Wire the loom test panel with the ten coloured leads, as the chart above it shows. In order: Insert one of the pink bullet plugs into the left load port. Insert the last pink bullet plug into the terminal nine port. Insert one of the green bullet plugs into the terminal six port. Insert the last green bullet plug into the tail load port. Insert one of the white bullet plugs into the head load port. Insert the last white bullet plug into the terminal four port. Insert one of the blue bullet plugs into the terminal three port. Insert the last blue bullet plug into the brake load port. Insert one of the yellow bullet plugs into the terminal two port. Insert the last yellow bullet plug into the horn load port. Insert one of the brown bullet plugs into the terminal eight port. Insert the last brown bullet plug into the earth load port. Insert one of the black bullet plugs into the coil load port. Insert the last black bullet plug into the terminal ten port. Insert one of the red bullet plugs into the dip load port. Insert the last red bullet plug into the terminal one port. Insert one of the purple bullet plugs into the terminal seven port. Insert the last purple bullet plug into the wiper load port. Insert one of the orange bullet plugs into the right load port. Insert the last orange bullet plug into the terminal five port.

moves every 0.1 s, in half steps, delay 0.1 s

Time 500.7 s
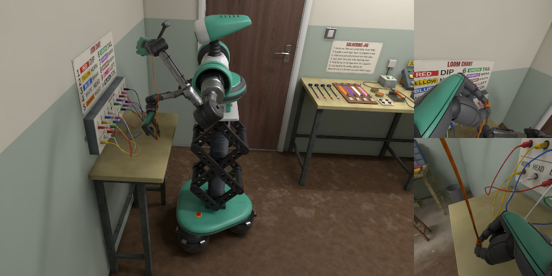C531 R441725617552576460435505425002t515533625i516557626m506543574r490540566l478539560e477699726 L441603608516553583591524467000t515464624i516442626m507455563r490457555l478459551e508642528

Rt503529487i505473486
Ri505474487m500500497r500500497l501501497
Rt503528488m500500497r500500497l501501497
Rm500500497
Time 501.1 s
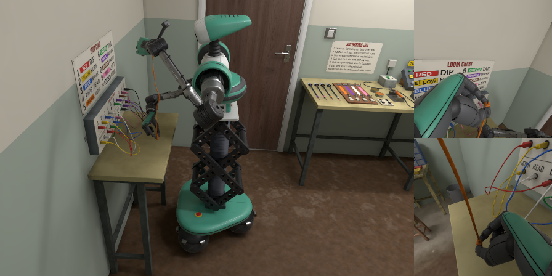C531 R441725617552576460435505425000t514535624i517556625m506544571r490540562l479539556e477699726 L441603608515553583591524467000t515464624i516442626m507455563r490457555l478459551e508642528

Rt504527489m500500497r500500497l500500498
hold
Rm500500497r500501497l500500498
R500498500 L499500502501500498500
R501488503503498503500t505527488m500500497r500501498l500501498 L499508502500498494500
R503478508507494509500 L498516499501496487500
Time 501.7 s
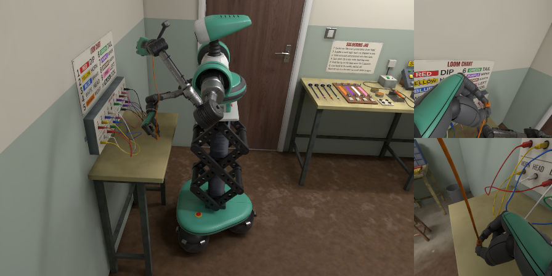C531 R441725617552576460435506425000t514535624i517556625m506544566r490541558l479540553e477699726 L441603608516553583591524468000t515464624i516442626m507455563r490457555l478459551e508642528

R505466510511492515500m500501498r499501498 L496526499503496482500
R506458511514490520500 L494534498503496475500e509504499
R508448514515488523500m500501498r499501499l500501499e466474511 L493542497501494468500
R510442519518486526500 L492548499500492466500
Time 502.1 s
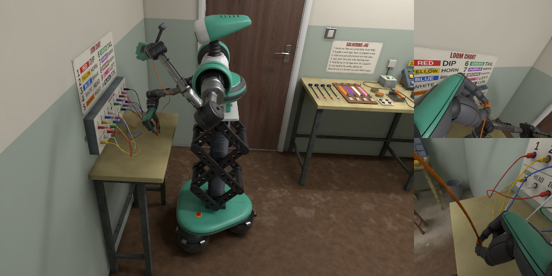C531 R442719620545583469438504422000t515535624i517556625m506545564r490542556l478541552e474697727 L441608608520549585595512471000t515464624i516442626m507455563r490457555l478459551e510644528

R509442523519484529500 L492550499501492464500
R506450524516484530500 L493552497502492462500
R503456527516484530500 L493550497503492465500
R501462530516484530500 L492552499503492465500
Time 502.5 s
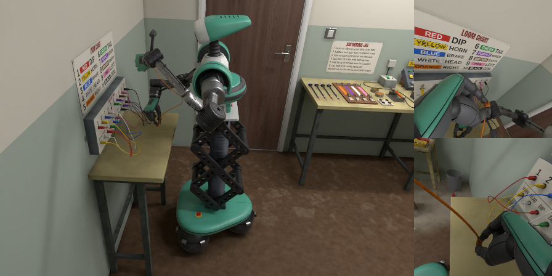C531 R443708625529594484446502416000t515535624i517556625m506545562r490542556l478542551e466690730 L439619608527541587596487476000t515464624i516442626m507455563r490457555l478459551e511646529

R500466534516484530500 L492552499503492465500
R498470538514484531500 L491554501502492462500
R498474538514484531500 L493554502502492462500
R498478538514486531500 L492556503503492465500
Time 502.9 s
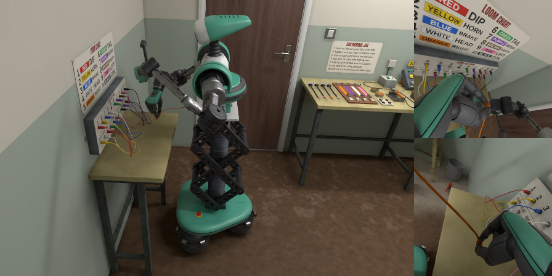C531 R442700633508600497456501410000t515535624i517556625m506545562r490542556l478542551e462684734 L438630608532531590590462481000t515464624i516442626m507455563r490457555l478459551e512648529

R495480536512484530500 L492556503503490465500
R492484538512484530500 L492556503503490465500
R489488534511484532500 L494556504503490465500
R486492531509484533500 L493558506503490465500
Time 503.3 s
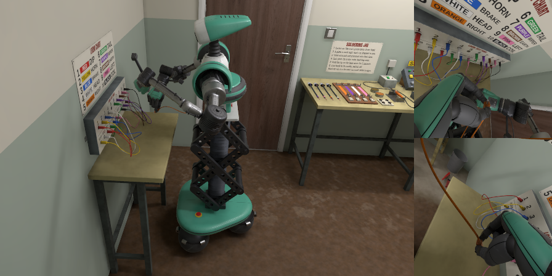C531 R439696641484599506467500406000t515535624i517556625m506545562r490542556l478542551e461679740 L436642608533519592578439485000t515464624i516442626m507455563r490457555l478459551e513649529

R480498529508484531500 L493558508503490465500
R477504526508482531500 L493558508505490465500
R471512521507482533500 L493560508505488464500e496486499
R468518518507482533500 L495558507503488465500e494484500
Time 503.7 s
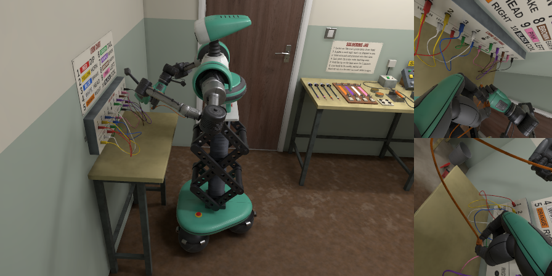C531 R434695648460591508479500402000t515535624i517556625m506545562r490542556l478542551e464676748 L435654610530508595560421488000t515464624i516442626m507455563r490457555l478459551e513649529

R463522518505482532500 L496548505502492471500e492490499
R457526518502484533500 L496536505502494477500
R442536517502486533500 L497530503501494481500
R430544516503490531500 L499518504501496487500
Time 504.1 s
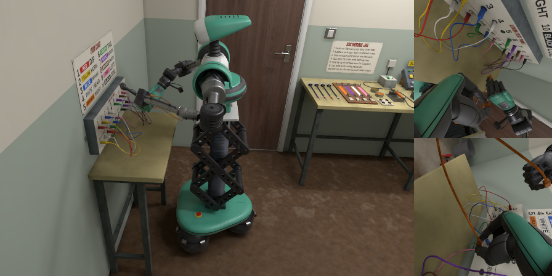C531 R425700651439579505492500400000t515535624i517556625m506545562r490542556l478542551e469675755 L433665611524499597542410489000t515464624i516442626m507455563r490457555l478459551e511646529

R419546516502496524500 L499510502
R413540516500498517500t506527488r500501500e500498500
R419526516
R432514515t503528488i505472486
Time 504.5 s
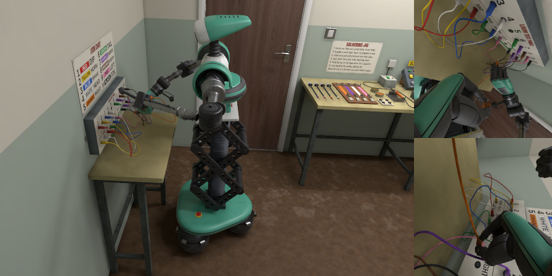C531 R408709655425566503497500400000t515535624i517556625m506545562r490542556l478542551e472676757 L433667612522497597537408489000t515464624i516442626m507455563r490457555l478459551e510646528

R449506510
R460504508
R467502507
R474502505499502502500
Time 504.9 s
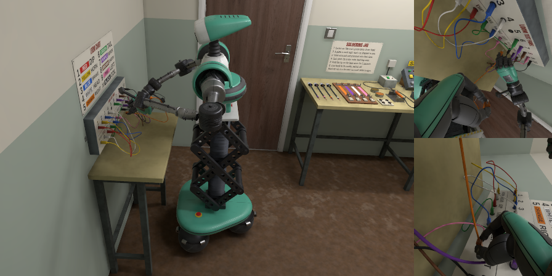C531 R396711657425566502497500400000t516535624i516556625m506545562r490543556l478542551e469674756 L433667612522497597537408489000t515464624i516442626m507455563r490457555l478459551e510645528

R485502505
R495500502
hold
hold
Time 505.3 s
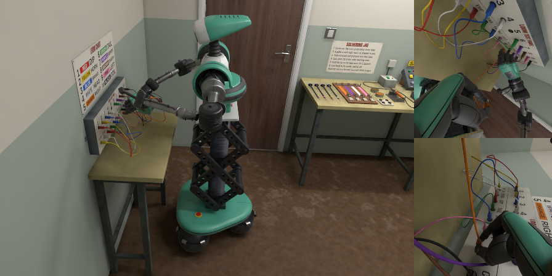C531 R392712658424565503496500400000t516535624i516556625m506545562r490543556l478542551e468674755 L433667612522497597537408489000t515464624i516442626m507455563r490457555l478459551e510645528

hold
hold
hold
hold
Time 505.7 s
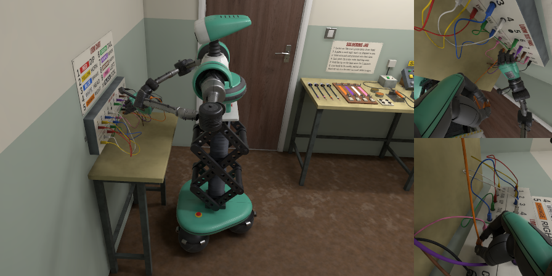C531 R392712658424565503496500400000t516535624i516556625m506545562r490543556l478542551e468674755 L433667612522497597537408489000t515464624i516442626m507455563r490457555l478459551e510645528

hold
R499504497500492500500
R497506497500488500500
R491504501500490500500
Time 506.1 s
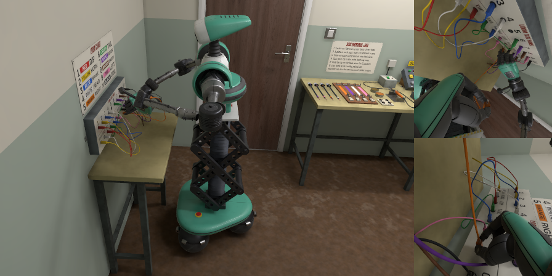C531 R392712657424565500500500400000t516535624i516556625m506545562r490543556l478542551e468673755 L433667612522497597537408489000t515464624i516442626m507455563r490457555l478459551e510645528

R489502502499496497500
R489500502
R492498499500500500500
R492498499
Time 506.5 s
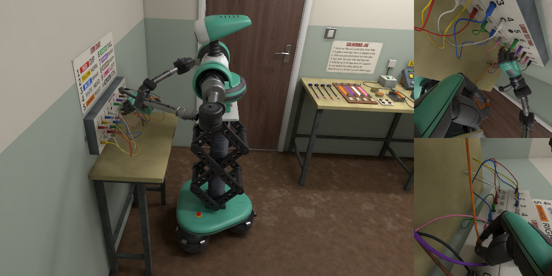C531 R390713658425566498503500400000t516535624i516556625m506545562r490543556l478542551e466671755 L433667612522497597537408489000t515464624i516442626m507455563r490457555l478459551e510645528

R489500500
hold
R496498500
hold
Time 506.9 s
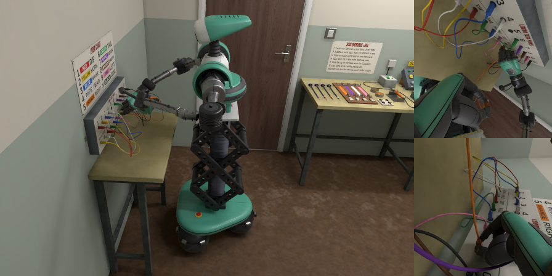C531 R389713658424565498503500400000t516535624i516556625m506545562r490543556l478542551e466671755 L433667612522497597537408489000t515464624i516442626m507455563r490457555l478459551e510645528

hold
hold
R503500499
R509500499
R511500500
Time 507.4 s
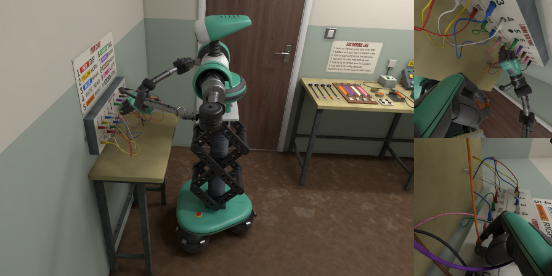C531 R389712658424565498503500400000t516535624i516556625m506545562r490543556l478542551e466671755 L433667612522497597537408489000t515464624i516442626m507455563r490457555l478459551e510645528

R508500501
hold
hold
R500500500
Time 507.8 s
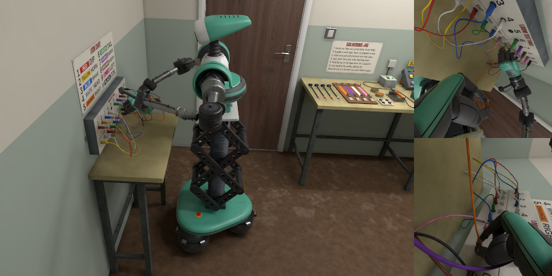C531 R390713657424565498503500400000t516535624i516556625m506545562r490543556l478542551e467671755 L433667612522497597537408489000t515464624i516442626m507455563r490457555l478459551e510645528

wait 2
R496498500
R494498500
R492500499
R491500501
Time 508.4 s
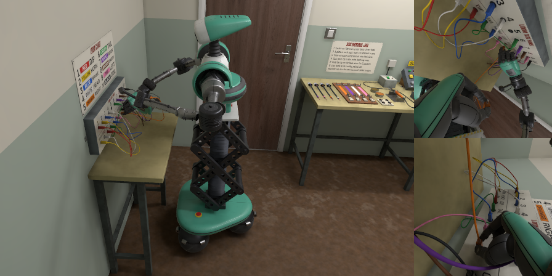C531 R390712657424565498503500400000t516535624i516556625m506545562r490543556l478542551e466671755 L433667612522497597537408489000t515464624i516442626m507455563r490457555l478459551e510645528

R491498501
hold
R494500500
hold
